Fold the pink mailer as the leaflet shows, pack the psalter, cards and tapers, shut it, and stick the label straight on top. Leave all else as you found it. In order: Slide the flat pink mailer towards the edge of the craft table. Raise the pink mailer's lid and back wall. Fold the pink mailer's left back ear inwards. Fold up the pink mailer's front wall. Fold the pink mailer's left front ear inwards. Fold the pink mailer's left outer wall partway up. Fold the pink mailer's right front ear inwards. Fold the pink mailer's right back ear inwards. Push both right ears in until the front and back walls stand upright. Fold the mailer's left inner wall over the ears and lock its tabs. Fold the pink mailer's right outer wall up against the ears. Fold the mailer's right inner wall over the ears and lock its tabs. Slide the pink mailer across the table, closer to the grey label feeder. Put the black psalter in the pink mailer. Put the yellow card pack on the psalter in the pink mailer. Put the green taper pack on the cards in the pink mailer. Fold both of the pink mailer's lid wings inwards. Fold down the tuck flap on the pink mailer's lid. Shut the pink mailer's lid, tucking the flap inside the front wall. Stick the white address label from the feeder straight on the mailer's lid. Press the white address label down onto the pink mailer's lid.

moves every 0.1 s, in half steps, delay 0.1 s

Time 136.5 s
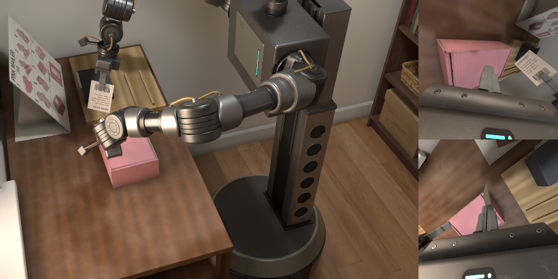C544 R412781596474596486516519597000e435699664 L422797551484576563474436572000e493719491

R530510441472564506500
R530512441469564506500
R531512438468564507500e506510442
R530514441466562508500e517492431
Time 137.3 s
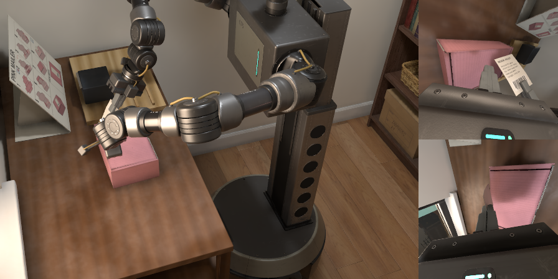C544 R423786573449584479575555538000e441700638 L422797551484576563474436572000e493719491

hold
hold
hold
hold
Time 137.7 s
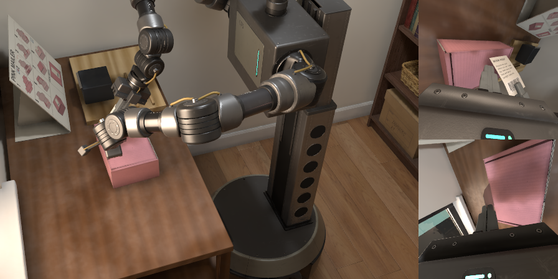C544 R424786571447582479576557529000e443699634 L422797551484577562474436572000e493719491

hold
R502512499
R500524500
R505532504503500500500
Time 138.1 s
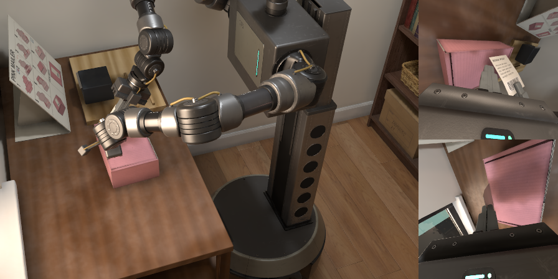C544 R424788571447582479576557530000e442701634 L422797551484576563474436572000e493719491

R512530506
R523526507
R527526509
R529528511e510502480
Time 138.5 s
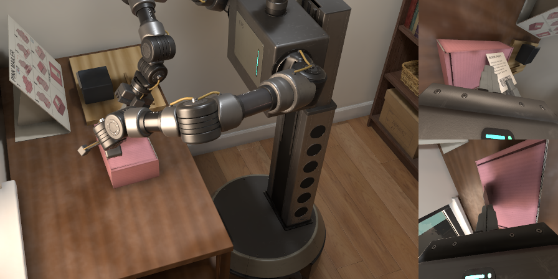C544 R428794572446582480576557530000e442704631 L422797551484576563474436572000e493719491

R524532512e514494476
R523534510e513498477
R519534508 L500502507
R515534506 L497522545500498500500
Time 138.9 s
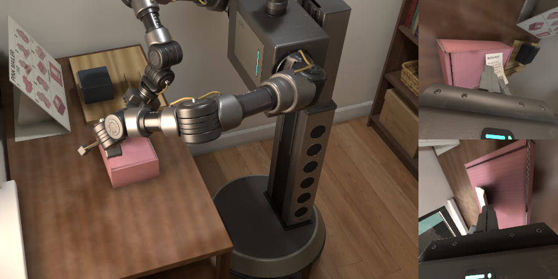C544 R432800574446582480576557530000e444705627 L422797552484576563474436572000e493719491

R509534505 L493542586500496500500
R505532504 L494554600
R502526503 L494548583500496500500
R503514500 L497538548
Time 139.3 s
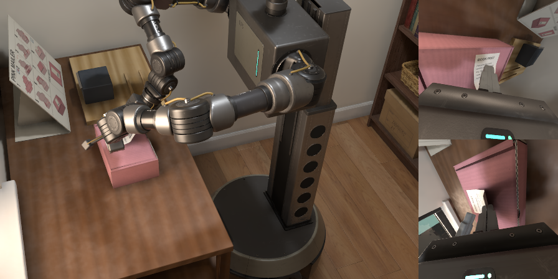C544 R434807575447582480576557530000e443710625 L421806568483577562472436571000e486726498

R502504499500500500510 L501528517
R498496497 L500516500
R496494498
R504490502
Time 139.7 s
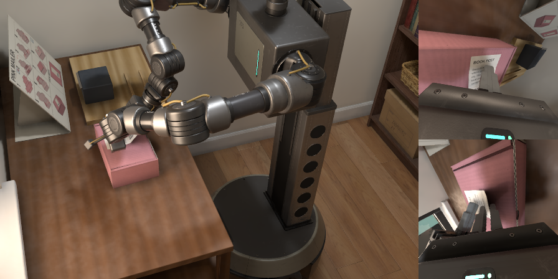C544 R434807574447582480576557530010e443710625 L421810570482576562472435571000e485729500

R516486508
R533482513
R541480521500500500513 L503504500
R535476539501496494500 L512494503
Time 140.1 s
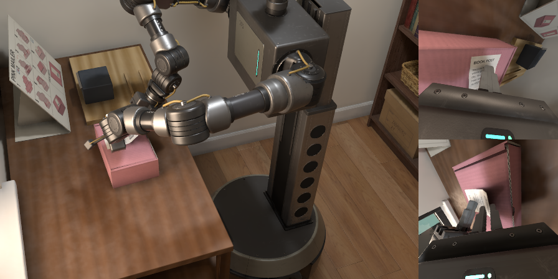C544 R439803576447582480576557530010e445707624 L421810570482576562472435571000e485729500

R518468562502490486535e476458574 L525486509
R499458587501484479500 L543488517
R489452604502480473540 L551496524
R484450611502478470527 L540510519
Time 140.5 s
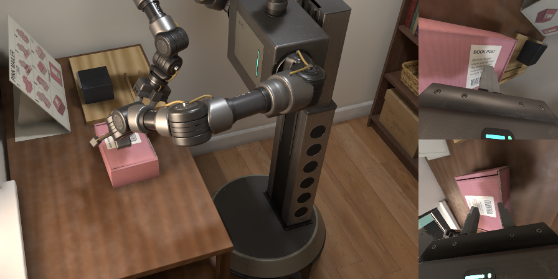C544 R441796591459588476579548538055e438699646 L428808573483576562472436571000e488727496

R481448610501476469535 L519518508e502508496
R480448609501476469500 L504516499e498502501
R481452600501476472500 L503506500
R488466567501484482500 L510494503
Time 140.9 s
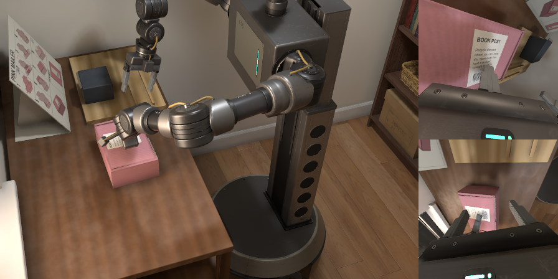C544 R437786612481594472580531551090e437697686 L430810574482576562472436571000e488727496

R495486529 L523486507
L541488514
R499500496502500499500 L551498517
L539510515
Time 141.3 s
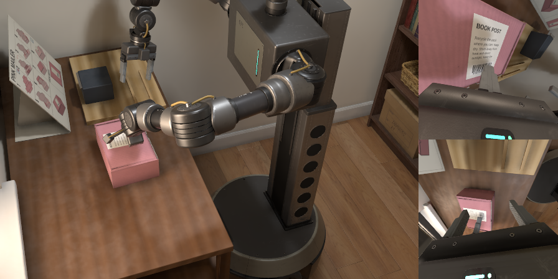C544 R436784616485595472580528554090e438698692 L437808576483576562472436571000e490726494

L517518509
L501516502
hold
hold
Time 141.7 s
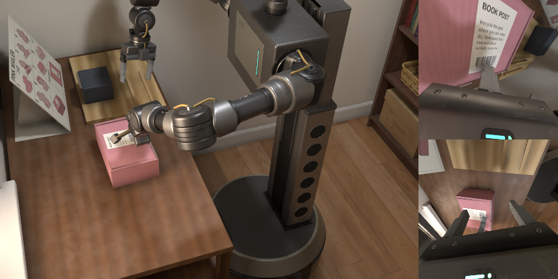C544 R436784616485595472580528554090e438698692 L439810578482576562472435571000e490728493

L504464489497500500510
R500500500 L512426476493500500526
L526414445485498504500e538412471
L544438413477498503540e554412458
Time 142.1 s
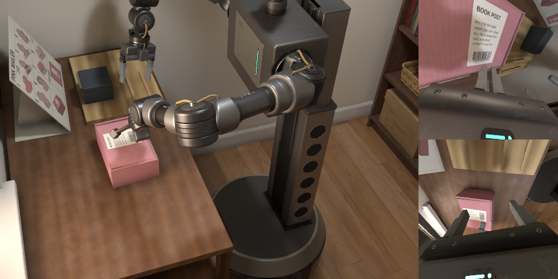C544 R436785616486595472580528554090e438698692 L441800573481579559472439574022e494718490

L553452391472498504500e564418456
L553456388472500504533e570424456
L553458388471500505500e574430458
L553458388471498505529e576434464
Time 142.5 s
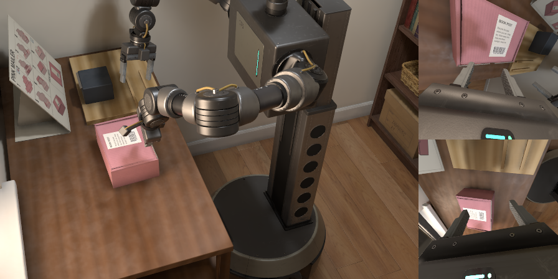C544 R436784616486595472580528554090e438698692 L452791551478587543473452583069e507703481

L554458390471498505500e577440469
L551460395472498504500e575448473
L533474432481500502500
L515490471
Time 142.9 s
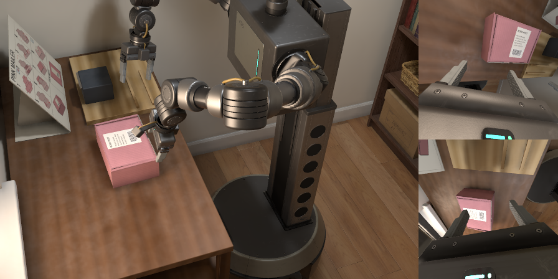C544 R437784616485595472580528554090e438698692 L461783532474593528473466590090e521694475

L501500494
hold
hold
hold
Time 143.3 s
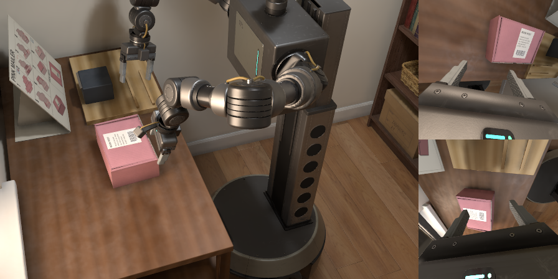C544 R436784616486595472580528554090e438698692 L461783532475593527473467590090e521693475

hold
L502496499
hold
hold
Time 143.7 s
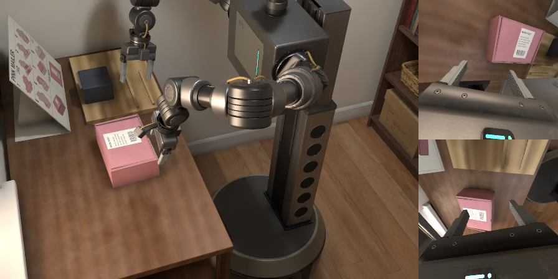C544 R436784616485595472580528554090e438698692 L461783532475593527473467590090e522693475

hold
hold
hold
hold
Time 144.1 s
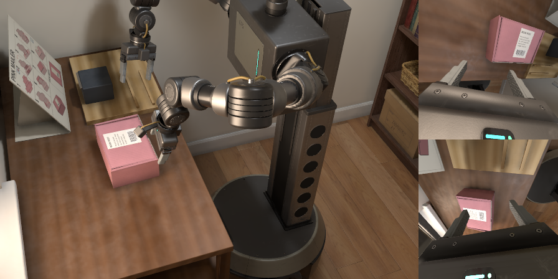C544 R436784616485595472580528554090e438698692 L461783532475593527473467590090e522693475

hold
hold
hold
hold
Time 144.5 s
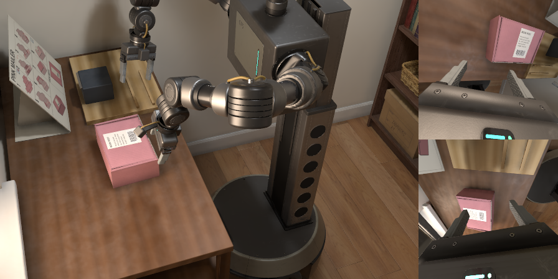C544 R436784616485595472580528554090e438698692 L461783532475593527473467590090e522693475

done
